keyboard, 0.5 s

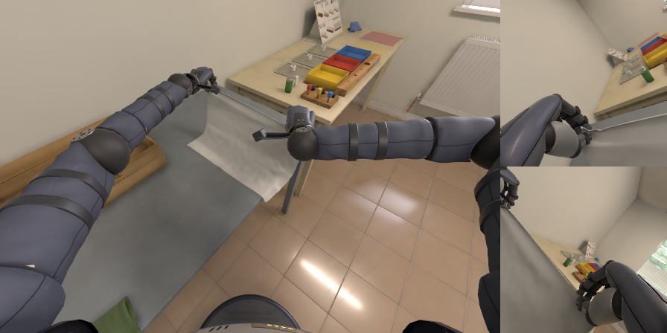R 130 404 503, 7 85 53, 12 -53 84, 0, tips 16 46 121, 21 57 125, 4 56 124, -12 54 122, -27 56 109. L -151 403 747, 13 84 53, -19 55 -82, 0, tips 16 -44 123, 21 -56 125, 4 -55 124, -13 -52 122, -28 -54 109. Base. Head 0 50. Camera 604, 0 77 64, 100 0 0

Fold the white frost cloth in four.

R> a7 f36 s8 i1 L> a8 f36 s9 i1 q2 middle 0 1 0 little 0 1 0
